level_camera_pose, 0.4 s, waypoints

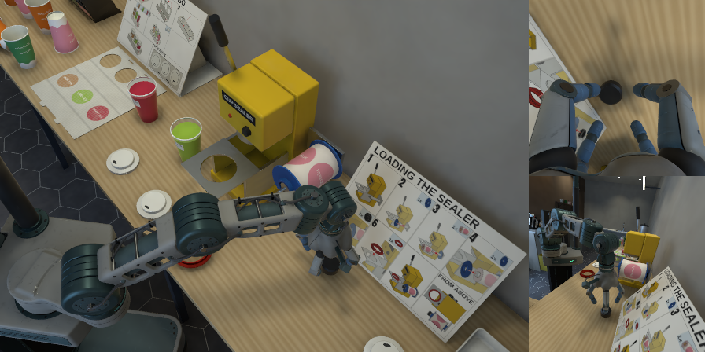R 168 1081 593, 4 100 8, -87 0 49, 79, tips 0 -49 157, 49 0 157, 0 49 157, -49 0 158. Base. Camera 1150, 1 79 62, 100 -1 0
R542770398504600508413500549079t500500500i500500500m500500500r500500500 B500500500

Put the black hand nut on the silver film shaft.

R546774397500600500411500545080
